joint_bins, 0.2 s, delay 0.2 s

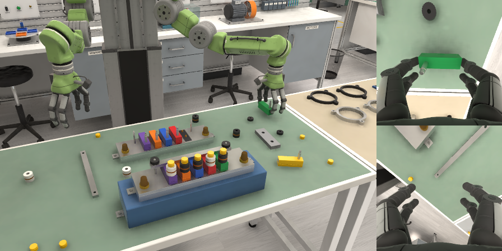R joints 2 -25 82 54 56 -143 84, 467 -216 165, 0 -2 -100, 87 -50 0, 93, tips 18 -55 146, 18 55 146, -18 54 146, -18 -54 147. L joints 57 -14 63 45 38 -115 -8, 305 549 42, 0 0 -100, -98 -20 0, 75, tips 18 47 146, 18 -45 147, -18 -54 147, -18 54 147. Torso joints 771. Base. Camera 1433 -18 680, -84 16 -52, 19 98 0

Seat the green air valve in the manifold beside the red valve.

128 128 128 128 128 128 128 188 128 128 128 128 128 128 128 128 128 128 128 128 106 111 143 134 132 122 153 122 128 128 128 128 128 128 128 128 128 128 128 128 128 128 128 128
